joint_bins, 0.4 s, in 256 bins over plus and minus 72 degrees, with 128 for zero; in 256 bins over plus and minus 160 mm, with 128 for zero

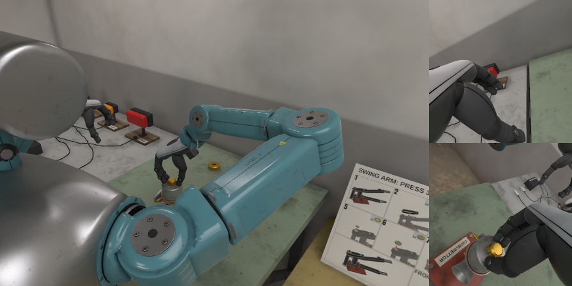R joints 120 40 -110 110 118 -44 -26, 457 -75 975, 0 -1 -100, 11 99 -1, 29, tips 16 25 124, 21 69 126, 4 69 125. L joints 58 31 -21 121 35 -102 49, 558 201 1040, 21 -24 -95, -98 -12 -18, 76, tips 15 -1 125, 21 -92 125, 4 -92 125. Torso joints 247. Base. Camera -172 -392 1460, 84 26 -47, 30 -95 1

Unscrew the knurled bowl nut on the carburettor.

148 123 109 149 70 139 234 79 128 128 128 128 128 128 128 128 128 128 128 128 128 128 128 128 201 128 128 128 128 128 128 128 128 128 128 128 128 128
